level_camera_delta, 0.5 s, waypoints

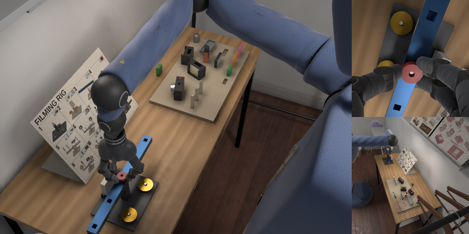R -166 1008 684, 1 100 0, -99 1 11, 18, tips 0 -22 176, 15 18 177, -15 20 177. Base. Camera 1156, 0 73 68, 100 0 0

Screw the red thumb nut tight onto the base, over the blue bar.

R500499500500500500510t500496500i500505500m500505500 B500500500
